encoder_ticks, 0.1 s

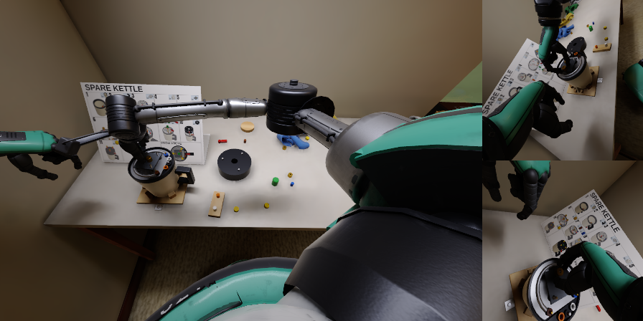R joints 77 21 -83 94 42 -75 66, 530 34 170, 0 0 -100, 99 17 0, 22, tips 15 28 124, 24 65 125, 6 66 125, -10 41 66, -22 39 60. L joints 68 46 -58 76 101 -78 -58, 545 202 197, 1 0 -100, -16 99 0, 22, tips 15 -21 124, 15 -73 125, 6 -43 74, -10 -40 66, -21 -39 60. Torso joints 316. Base. Head -32 48. Camera 91 -42 567, 52 -35 -78, -53 -85 3
2925,2291,1102,3120,2522,1191,2798,22,15,28,124,24,65,125,6,66,125,-10,41,66,-22,39,60,2818,2571,1391,2917,3192,1166,1386,22,15,-21,124,15,-73,125,6,-43,74,-10,-40,66,-21,-39,60,316,0,0,2048,1684,2595

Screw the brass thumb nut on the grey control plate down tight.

2925,2292,1101,3119,2522,1193,2796,21,15,30,124,24,64,125,6,65,125,-10,41,65,-21,39,60,2818,2571,1391,2917,3192,1166,1386,22,15,-21,124,15,-71,126,6,-43,74,-10,-40,65,-22,-40,59,316,0,0,2048,1684,2595
